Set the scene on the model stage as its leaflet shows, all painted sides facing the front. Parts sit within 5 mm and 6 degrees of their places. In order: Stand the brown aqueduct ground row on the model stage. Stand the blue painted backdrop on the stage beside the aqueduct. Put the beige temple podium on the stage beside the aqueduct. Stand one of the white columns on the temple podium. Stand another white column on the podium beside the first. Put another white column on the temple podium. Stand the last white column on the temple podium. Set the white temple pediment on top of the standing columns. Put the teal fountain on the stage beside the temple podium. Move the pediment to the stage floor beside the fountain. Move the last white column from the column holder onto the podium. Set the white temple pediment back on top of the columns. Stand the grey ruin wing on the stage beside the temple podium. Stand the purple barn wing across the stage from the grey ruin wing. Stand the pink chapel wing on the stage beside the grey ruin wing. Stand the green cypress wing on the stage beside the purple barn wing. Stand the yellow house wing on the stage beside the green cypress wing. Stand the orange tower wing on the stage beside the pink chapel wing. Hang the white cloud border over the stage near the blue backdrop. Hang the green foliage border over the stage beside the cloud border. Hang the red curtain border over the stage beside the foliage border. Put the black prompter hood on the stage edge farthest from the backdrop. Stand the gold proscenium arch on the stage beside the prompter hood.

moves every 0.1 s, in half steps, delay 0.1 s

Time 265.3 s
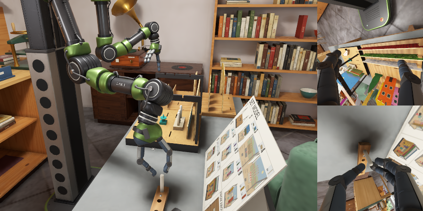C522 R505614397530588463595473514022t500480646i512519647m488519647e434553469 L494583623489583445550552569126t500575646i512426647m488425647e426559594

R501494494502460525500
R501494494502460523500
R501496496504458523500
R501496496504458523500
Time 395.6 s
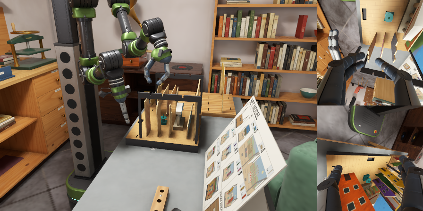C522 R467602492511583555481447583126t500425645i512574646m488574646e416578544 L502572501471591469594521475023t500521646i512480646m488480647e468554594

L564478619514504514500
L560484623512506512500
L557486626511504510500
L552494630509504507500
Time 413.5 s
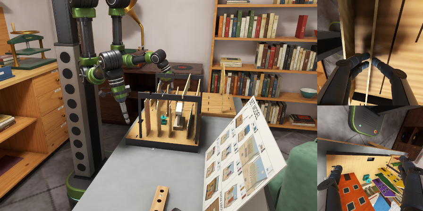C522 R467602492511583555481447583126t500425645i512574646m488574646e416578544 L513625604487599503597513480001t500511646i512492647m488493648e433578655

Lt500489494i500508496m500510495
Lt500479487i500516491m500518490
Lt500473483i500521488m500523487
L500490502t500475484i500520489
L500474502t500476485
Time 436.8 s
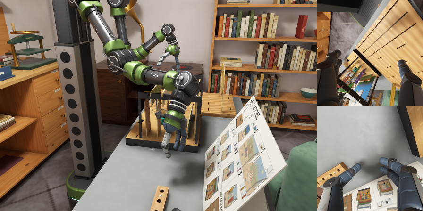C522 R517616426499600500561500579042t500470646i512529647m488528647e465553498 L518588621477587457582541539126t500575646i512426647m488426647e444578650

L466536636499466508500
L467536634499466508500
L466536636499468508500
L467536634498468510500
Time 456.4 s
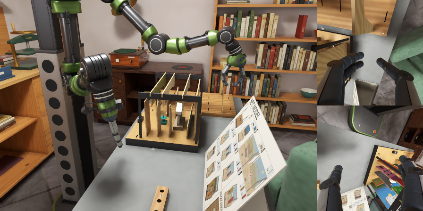C522 R467593435511583555481447583126t500425646i512574647m488574646e417570488 L593583531488599499599512488029t500524646i512478647m488478646e504540567

R500444502e503448496 L498444502e502446498
R500448502e500448498 L498448502e502446498
R498446502e500448498 L498446502e502444498
R498446502e500448498 L498446502e502444498
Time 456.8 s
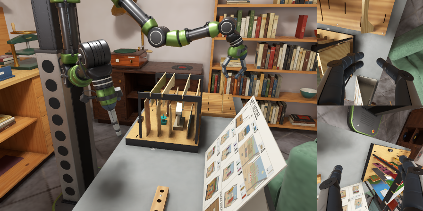C522 R468584435511583555481447583126t500425646i512574647m488574646e417561488 L593574531488599500599512488029t500524646i512478647m488478646e504531567

R498446502e500448498 L498446502e502444498
R498448502e500448498 L498448502e502446498
R498450502e500448498 L498450502e502446498
R498456502e500448502 L498456502e502448500
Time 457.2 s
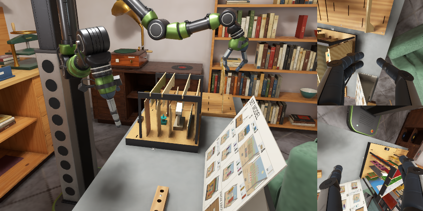C522 R467575435511583555481447583126t500425646i512574647m488574646e417552488 L593565531488599499599512488029t500524646i512478647m488478646e504522567

R498470502e498458502 L498468502e500456500
hold
hold
hold
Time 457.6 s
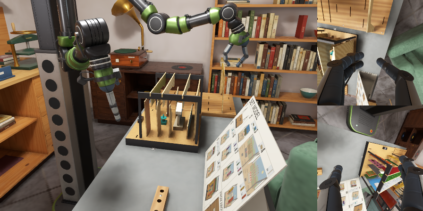C522 R467572435511583555481447583126t500425646i512574647m488574646e416547488 L593561531488599499599512488029t500524646i512478647m488478646e504517567

R500496502 L500498502
hold
hold
B499503500
B497511500
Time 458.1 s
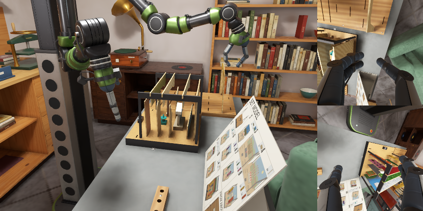C522 R468571435511583555481447583126t500425646i512574647m488574646e416547489 L594561531488599499599512488029t500524646i512478647m488478646e504517567

B495524500
B492538500
B489550500
B486558500
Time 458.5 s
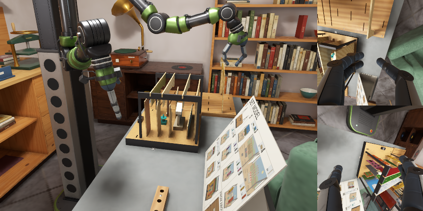C522 R467572445511582556481447583126t500425646i512574647m488574646e416547503 L593561541488599500599512488029t500524646i512478647m488478646e503518582

B485563500
B485564500
B486562500
B488555500
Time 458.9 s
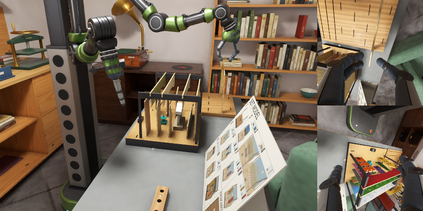C522 R467571474511583555481448583126t500425646i512574647m488574646e416547529 L593561570488599499599512488029t500524646i512478647m488478646e503517608

B490546500
B492535500
B495522500
hold
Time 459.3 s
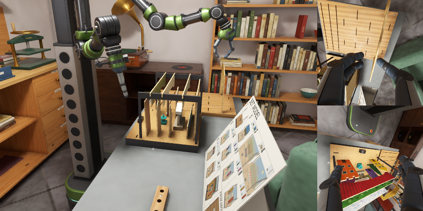C522 R467571492511583555481448583126t500425646i512574647m488574646e415547545 L593561588488599499599512488029t500524646i512478647m488478646e503517624

hold
hold
hold
L497498508
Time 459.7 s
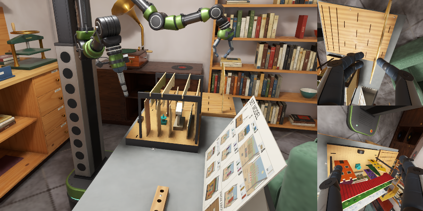C522 R467572491511583555481447583126t500425646i512574647m488574646e415547545 L593561587488599500599512488029t500524646i512478647m488478646e503517624

hold
hold
hold
hold
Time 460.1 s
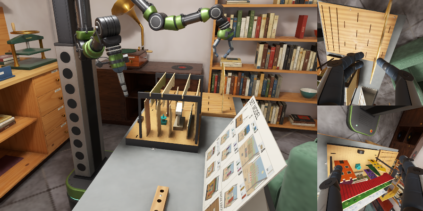C522 R467571493511583555481447583126t500425646i512574647m488574646e415547545 L592561589488599499599512488029t500524646i512478647m488478646e503517624

hold
hold
L498498502
hold
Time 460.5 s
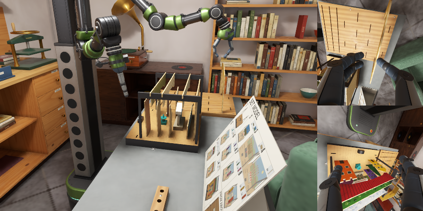C522 R467571492511583555481447583126t500425646i512574647m488574646e415547545 L593561588488599500599512488029t500524646i512478647m488478646e503517624

L504506501500502500500
L515516496502506500500
L528530490504510503500
L538542488504514503500
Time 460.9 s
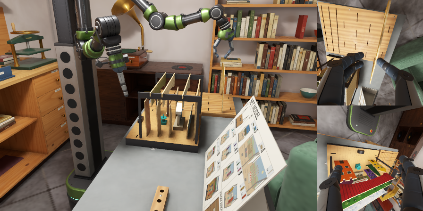C522 R466571492511583555481447583126t500425646i512574647m488574646e415547545 L594563587488599500598512486029t500524646i512478647m488478646e505515623

L534552489502512502500
L519558495
L504552499500502500500
L498542502
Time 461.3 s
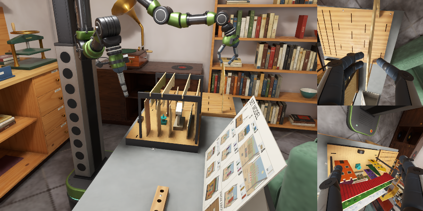C522 R467571492511583555481447583126t500425646i512574647m488574646e415547545 L599572585486599503597514480029t500524646i512478647m488478646e510508621

L495526503
hold
hold
hold
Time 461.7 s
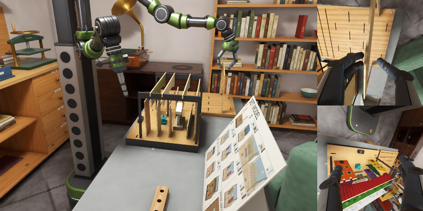C522 R466571492511583555481447583126t500425646i512574647m488574646e415547545 L599577586486599503597514480029t500524646i512478647m488478646e511507621

hold
L498498502t500495500i500505500m500504500
hold
Lt500495500i500505500m500505500
Lt500495500i500505500m500505500
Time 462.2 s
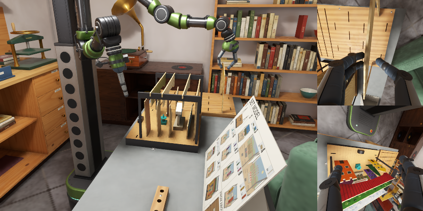C522 R467571492511583555481447583126t500425646i512574647m488574646e415547545 L599577585486599503597514480021t500520646i512481647m488481646e511507621

Lt500495500i500505500m500504500
Lt500495500i500505500m500505500
Lt500495500i500505500m500505500
Lt500495500i500505500m500505500
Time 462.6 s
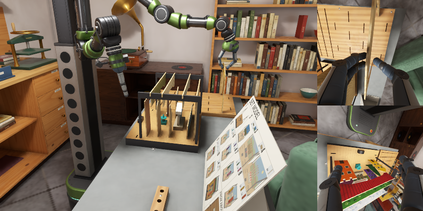C522 R467571492511583555481447583126t500425646i512574647m488574646e415547545 L599577585486599503597514480011t500514646i512487647m488486646e511507621

Lt500495500i500505500m500505500
Lt500494500i500505500m500505500
Lt500495500i500505500m500505500
Lt500497499i500502499m500501499
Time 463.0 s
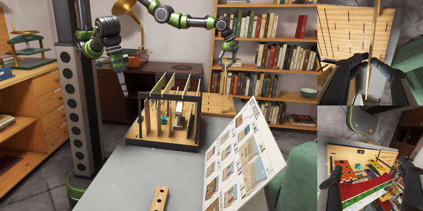C522 R467571492511583555481447583126t500425646i512574647m488574646e415547545 L599577585486599503597514480001t500509646i512491647m488491647e511507621

Lt500487493i500511495m500510495
Lt500477486i500519490m500518491
L498494502t500473482i500523487m500522488
L498480502
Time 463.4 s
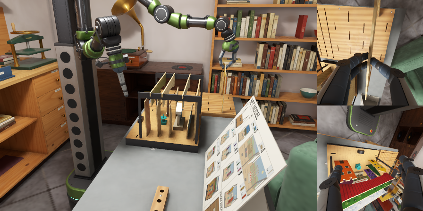C522 R467571492511583555481447583126t500425646i512574647m488574646e415547545 L599577585486599503597514480000t500507645i512492647m488492646e511507621

L496462501i500523488
L493446503t500475484m500522489
L481438507499498504500
L452438513498498510500
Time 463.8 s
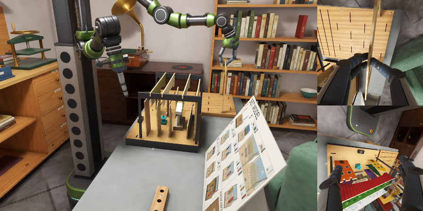C522 R467571492511583555481447583126t500425646i512574647m488574646e415547545 L598570586486599503597514480000t500506644i512492646m488492646e509509621

L420446520500496516500
L391462526499496520500
L376474528499496522500
L368484526497498522500
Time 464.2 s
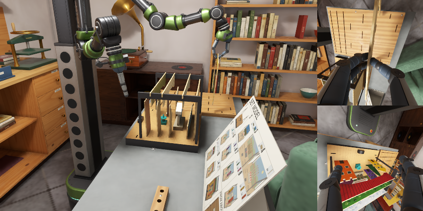C522 R467571492511583555481447583126t500425646i512574647m488574646e415547545 L583562589477597501596523482000t500506644i512492646m488492646e500520625

L367488526497500522500
L366492528496504524500
L366494528496506524500
L366496530494508523500
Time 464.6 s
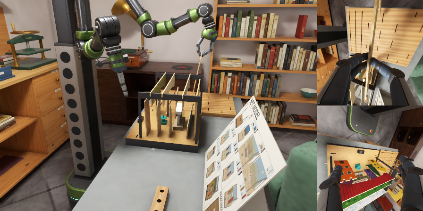C522 R467571492511583555481447583126t500425646i512574647m488574646e415547545 L560560593465594499592534481000t500506644i512492646m488492646e488531630

L366498532493510521500
L366498530493514521500
L369500520493518521500
L377500499491522521500
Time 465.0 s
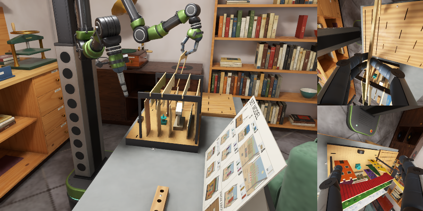C522 R467571492511583555481447583126t500425646i512574647m488574646e415547545 L537560598455589498586543473000t500506644i512492646m488492646e475539635

L389500469491524521500
L411498432493522517500
L432496401498518512500
L448494379503510507500
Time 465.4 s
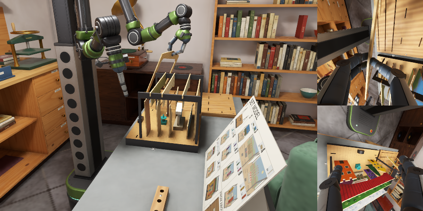C522 R467571492511583555481447583126t500425646i512574647m488574646e415547545 L520560589447585502577550460000t500506644i512492646m488492646e469541634

L453492371508502499500t500475485i500524487m500522488
L455494370513494496500
L453494373514490490500
L448494375514486486500
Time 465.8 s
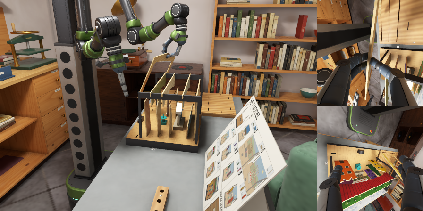C522 R467571492511583555481447583126t500425646i512574647m488574646e415547545 L513559566448585507578551464000t500506644i512492646m488492646e470537622

L446494376515484484500
L444494376513484480500
L442496376510484477500
L440498377506486475500
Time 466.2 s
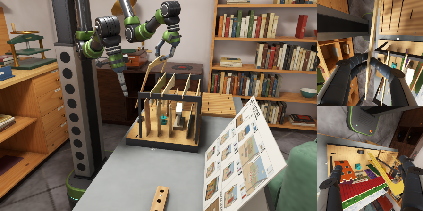C522 R467571492511583555481447583126t500425646i512574647m488574646e415547545 L504558545457590510586545476000t500506644i512492646m488492646e468533609

L437498381502488472500
L435500383501490470500
L436502387497494469500
L440510400492498471500
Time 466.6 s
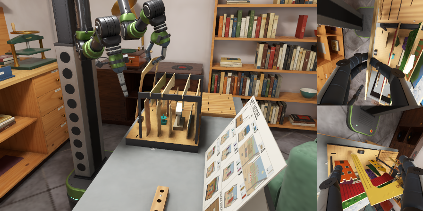C522 R467571492511583555481447583126t500425646i512574647m488574646e415547545 L494559524472595509594530482000t500506644i512492646m488492646e461528598

L450518419490500474500
L467530448489502480500
L484538475492502489500
L495540493
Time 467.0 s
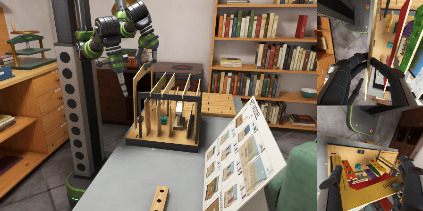C522 R466571492511583555481447583126t500425646i512574647m488574646e415547545 L488564512484599505597516480000t500506644i512492646m488492646e456526594

L498534502496500497500
L497520504
hold
L498500502
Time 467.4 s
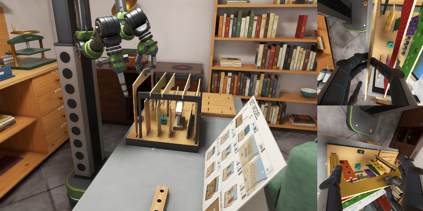C522 R467571492511583555481447583126t500425646i512574647m488574646e415547545 L488568512485599503597515480000t500506644i512492646m488492646e455528595

Lt500476486m500523488
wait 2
L502498502
L502498500500498502500
hold
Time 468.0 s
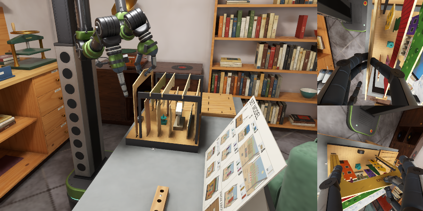C522 R467571492511583555481447583126t500425646i512574647m488574646e415547545 L488568512485599503597515480000t500507645i512492646m488492646e455527595

hold
hold
hold
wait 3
L497498504
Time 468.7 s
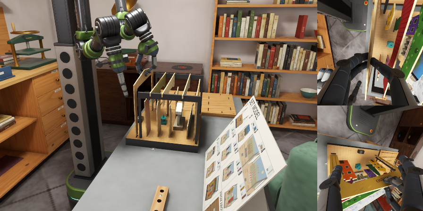C522 R467571492511583555481447583126t500425646i512574647m488574646e415547545 L488568512484599503597516481000t500507645i512492646m488492646e456527595

hold
hold
L499498504
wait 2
L499500504
L499502504
L499504504
L498504502
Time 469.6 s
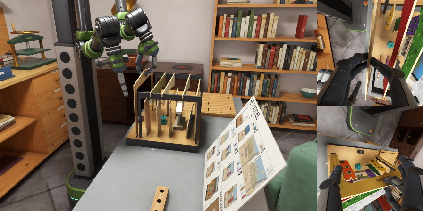C522 R467571492511583555481447583126t500425646i512574647m488574646e415547545 L488569512484599503597516481000t500507645i512492646m488492646e456527595

L498504502
Li500525486
L497502504
L497502504
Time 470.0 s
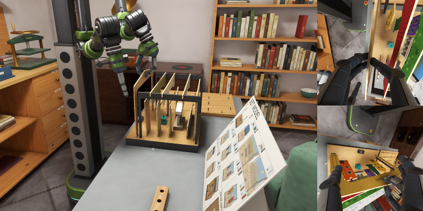C522 R467571492511583555481447583126t500425646i512574647m488574646e415547545 L488570512484599503597516481000t500507645i512492646m488492646e456527595

L497502504
L500504502
L500508502
L499514504502500500500
